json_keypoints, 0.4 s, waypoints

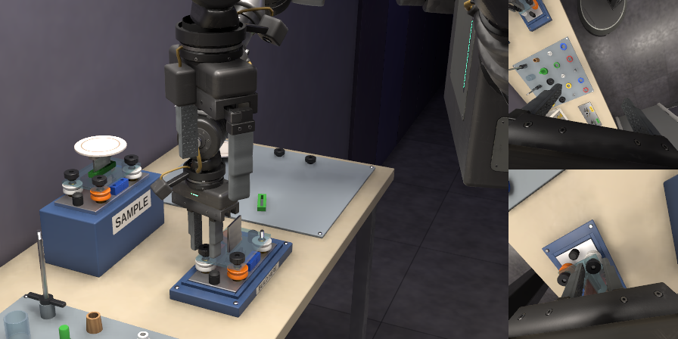R 515 -36 72, 0 0 -100, 86 -50 0, 32. L 420 360 400, 0 0 -100, -61 79 0, 110. Camera 267 1093 728, 13 -90 -41, -99 -15 1
{"right": {"points": [515.0, -35.8, 191.5, 492.1, -22.7, 71.6, 537.3, -49.0, 71.5]}, "left": {"points": [419.6, 360.4, 519.7, 379.8, 411.3, 399.6, 459.4, 308.5, 399.9]}}

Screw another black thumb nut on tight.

{"right": {"points": [515.2, -36.2, 191.4, 491.9, -47.7, 71.4, 538.2, -23.4, 71.5]}, "left": {"points": [419.5, 360.1, 519.7, 379.8, 411.1, 399.5, 459.3, 308.2, 399.9]}}
